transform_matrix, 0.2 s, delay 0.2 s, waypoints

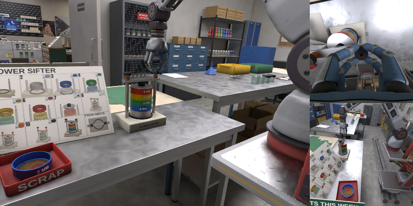R 870 -9 251, 0 0 -100, -11 -99 0, 8, tips 19 -12 145, 18 12 145, -18 13 145, -18 -12 146. Base. Camera 114 541 382, 77 -57 -29, -58 -81 6
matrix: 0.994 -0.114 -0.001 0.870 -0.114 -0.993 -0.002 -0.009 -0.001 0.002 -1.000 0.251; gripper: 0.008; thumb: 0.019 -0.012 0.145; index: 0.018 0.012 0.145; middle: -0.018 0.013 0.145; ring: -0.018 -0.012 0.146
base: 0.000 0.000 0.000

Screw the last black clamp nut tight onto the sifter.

matrix: 0.458 -0.889 -0.002 0.869 -0.889 -0.458 -0.002 -0.009 0.001 0.002 -1.000 0.253; gripper: 0.000; thumb: 0.018 -0.003 0.141; index: 0.018 -0.001 0.140; middle: -0.018 0.000 0.139; ring: -0.018 0.001 0.140
base: 0.000 -0.001 0.000
